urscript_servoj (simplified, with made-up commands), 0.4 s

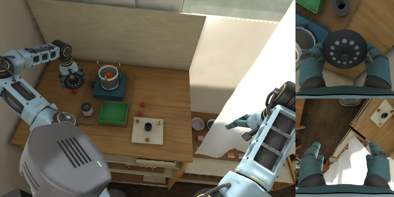R joints 131 -2 -136 30 -32 107 113, 559 -108 475, 0 0 -100, 0 100 0, 112, tips 19 -66 131, 19 66 131, -19 66 131, -19 -66 131. L joints 50 128 -79 101 111 -65 -34, 195 632 180, 1 0 -100, -100 8 -1, 101, tips 19 58 132, 19 -59 133, -19 -59 132, -19 59 133. Torso joints 784. Base. Camera 137 -150 1052, 33 46 -82, 86 -51 5
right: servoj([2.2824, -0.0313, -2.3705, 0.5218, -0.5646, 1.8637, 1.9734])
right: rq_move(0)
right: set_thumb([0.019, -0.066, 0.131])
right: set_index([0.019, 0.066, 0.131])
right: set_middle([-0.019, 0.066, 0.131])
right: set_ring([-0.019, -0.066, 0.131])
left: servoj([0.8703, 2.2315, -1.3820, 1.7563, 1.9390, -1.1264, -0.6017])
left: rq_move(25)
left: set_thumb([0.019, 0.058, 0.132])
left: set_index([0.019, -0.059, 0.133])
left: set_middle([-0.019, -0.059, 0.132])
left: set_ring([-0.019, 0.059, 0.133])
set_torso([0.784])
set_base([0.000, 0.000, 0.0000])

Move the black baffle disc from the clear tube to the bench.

right: servoj([2.2832, -0.0306, -2.3707, 0.5235, -0.5650, 1.8621, 1.9736])
left: servoj([0.9254, 2.2068, -1.7583, 1.7290, 1.9234, -0.8306, -0.7378])
left: rq_move(58)
left: set_thumb([0.018, 0.039, 0.135])
left: set_index([0.020, -0.028, 0.136])
left: set_middle([-0.018, -0.026, 0.135])
left: set_ring([-0.018, 0.027, 0.136])
set_base([0.000, 0.000, -0.0002])
